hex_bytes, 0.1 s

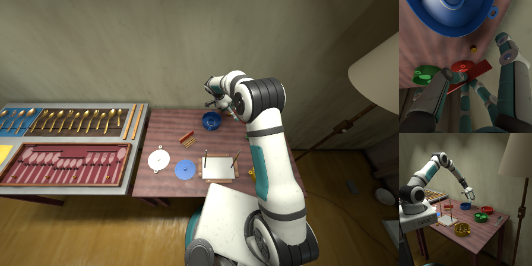R 186 711 647, 47 86 19, 63 -48 61, 3, tips 0 -8 143, 89 -29 145, 6 8 146, -7 8 145, -100 -32 140. Base. Camera 847, 0 84 54, 100 0 0

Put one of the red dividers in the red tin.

7658888678958556AEFFF800800800800800800800800800800800800800800800800800800
